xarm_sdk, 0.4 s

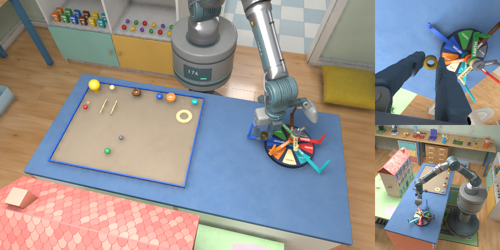R 565 349 144, -3 7 -100, -34 94 8, 29. Base. Camera 1154 190 1009, -54 -14 -83, -22 97 -1
arm.set_servo_cartesian([565.1, 349.3, 144.1, 175.4, -0.3, -160.1])
arm.set_gripper_position(271)
base.move(0.0, 0.0, 0.0)

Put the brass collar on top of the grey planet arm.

arm.set_servo_cartesian([526.2, 437.3, 167.5, 175.0, -0.3, -160.0])
arm.set_gripper_position(198)
